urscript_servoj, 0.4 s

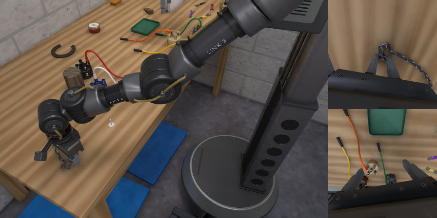R joints 84 51 -110 95 -66 -6 134, 492 -398 167, 0 0 -100, 0 -100 0, 110. L joints 39 10 18 39 17 -78 31, 595 453 13, 0 0 -100, 92 -38 0, 25. Torso joints 901. Base. Camera 193 811 725, 17 -67 -73, -97 -25 0
servoj([1.4702, 0.8867, -1.9157, 1.6620, -1.1547, -0.1005, 2.3360]) # right
rq_move(0) # right
servoj([0.6728, 0.1755, 0.3090, 0.6772, 0.2949, -1.3538, 0.5422]) # left
rq_move(198) # left
set_torso([0.901])
set_base([0.000, 0.000, 0.0000])

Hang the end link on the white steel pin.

servoj([1.4703, 0.8877, -1.9157, 1.6623, -1.1544, -0.1003, 2.3353]) # right
servoj([0.5861, 0.1427, 0.2209, 0.9515, 0.3847, -1.5491, 0.5331]) # left
rq_move(238) # left
set_base([0.000, 0.000, -0.0003])
